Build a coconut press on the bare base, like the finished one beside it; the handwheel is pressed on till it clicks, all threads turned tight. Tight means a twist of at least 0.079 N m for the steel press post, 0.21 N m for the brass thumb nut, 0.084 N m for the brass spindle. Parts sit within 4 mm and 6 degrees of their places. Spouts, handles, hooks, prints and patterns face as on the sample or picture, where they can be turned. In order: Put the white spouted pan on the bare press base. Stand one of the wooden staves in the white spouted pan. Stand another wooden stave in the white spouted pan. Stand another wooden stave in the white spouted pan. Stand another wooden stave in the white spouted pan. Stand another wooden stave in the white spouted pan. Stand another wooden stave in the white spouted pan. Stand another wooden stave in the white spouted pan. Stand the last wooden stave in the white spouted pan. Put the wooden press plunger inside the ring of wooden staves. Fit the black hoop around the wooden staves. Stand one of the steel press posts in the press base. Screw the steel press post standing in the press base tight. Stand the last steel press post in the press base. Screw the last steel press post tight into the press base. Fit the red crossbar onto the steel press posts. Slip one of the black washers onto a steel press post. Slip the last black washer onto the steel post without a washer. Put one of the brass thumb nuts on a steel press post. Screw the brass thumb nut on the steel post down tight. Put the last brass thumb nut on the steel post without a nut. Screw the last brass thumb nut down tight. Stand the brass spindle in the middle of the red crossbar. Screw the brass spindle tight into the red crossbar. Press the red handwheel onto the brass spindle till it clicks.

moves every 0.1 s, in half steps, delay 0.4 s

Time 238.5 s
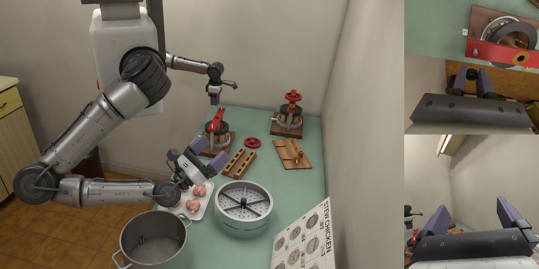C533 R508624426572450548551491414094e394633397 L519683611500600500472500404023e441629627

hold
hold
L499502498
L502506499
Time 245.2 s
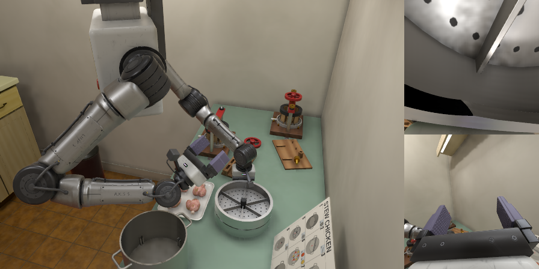C533 R508624426572450548551491415094e394633397 L542735502500600500400500503043e487655553

hold
hold
hold
hold
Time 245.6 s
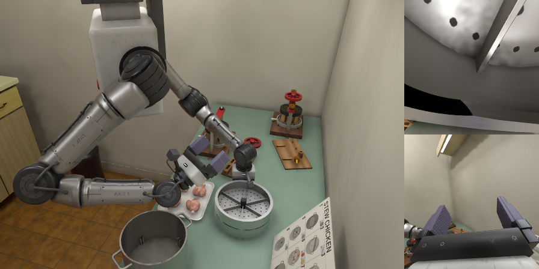C533 R508624426572450548551491415094e394633397 L542735502500600500400500503024e487655553

L500476500
L498448501
L495422512500498500500
L488406526500496500500
L477406544500496500500e493488583
L469414559500494500500
L462424573501492502500
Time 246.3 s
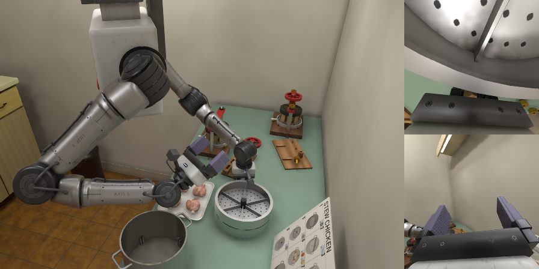C533 R508624425572450548551491415094e394633397 L542727503500600500400500502024e487654559

L458432579500490503500
L455438582500488500500
L454444585500488500500
L453450586500490503500
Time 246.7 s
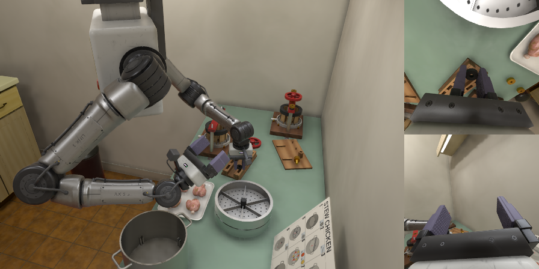C533 R508624426572450548551491415094e394633397 L536707513501600500400501498024e483652578

L451454590500490503500
L451458593501488502500
L451462593501488502500
L450468592500488500500
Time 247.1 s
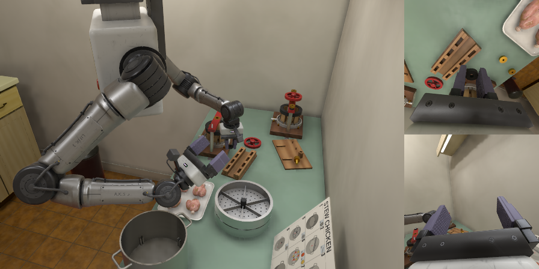C533 R508624425572451548551491415094e394633397 L527694531501600500401501490024e473648597

L453478589500490500500
L466502561500492500500
L484520533
L494518511
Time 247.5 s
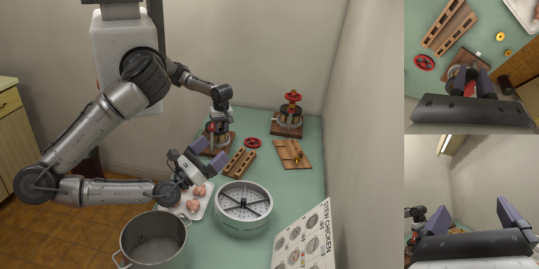C533 R508624426572451548551491415094e394633397 L516685551500600500402500481024e459640614

hold
hold
hold
L502502499
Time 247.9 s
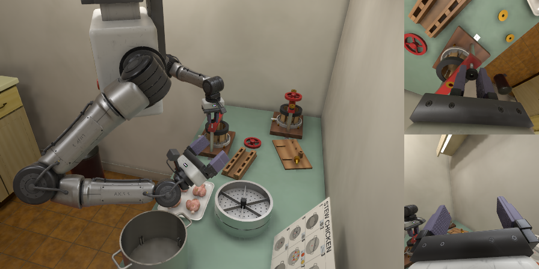C533 R508624425572451548551491415094e394633397 L510685563500600500403500477024e451636620

L502506499
L502510499
L500510500
L500510500
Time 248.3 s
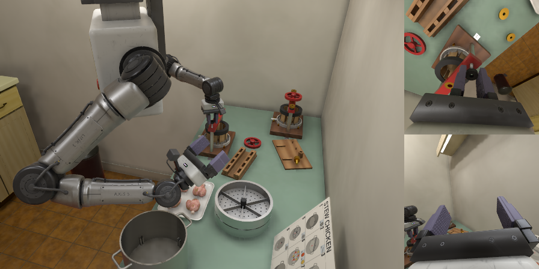C533 R508624426572450548551491415094e394633397 L510686563500600500403500477024e451637620

L500512500
L499512498
L499512498
L500512500
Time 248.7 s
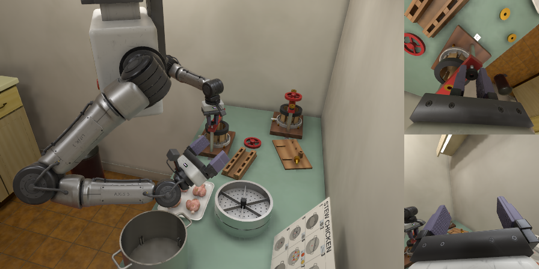C533 R508624426572450548551491415094e394633397 L510688563500600500403500477024e451637620

L500512500
L500510500
L500510500
L500508500
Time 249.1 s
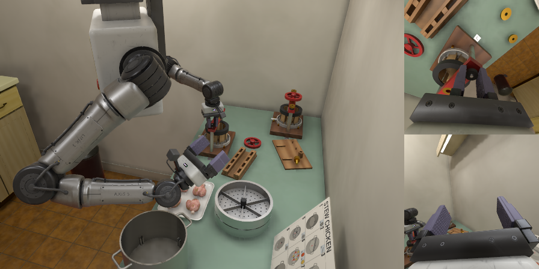C533 R508624426572450548551491415094e394633397 L510691563500600500403500477024e451638619

hold
hold
L500500500
hold
